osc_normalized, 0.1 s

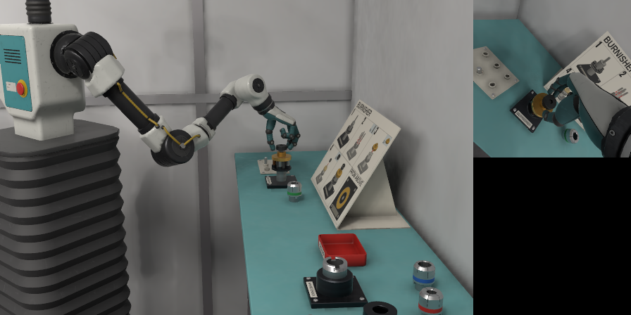R 546 -410 127, 2 1 -100, 85 -53 1, 39, tips 15 20 124, 24 74 126, 6 74 126, -10 40 64, -21 39 58. Base. Camera -884 -1444 578, 73 63 -27, 65 -76 -2

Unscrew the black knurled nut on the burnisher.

[0.006, -0.001, 0.001, 0.007, 0.008, -0.325, 0.20, 0.000, 0.000, 0.000, 0.000, 0.000, 0.000, 0.000, 0.000, 0.000, 0.000, 0.000, 0.000, 0.000, 0.000, 0.000, 0.000, 0.000, 0.000]
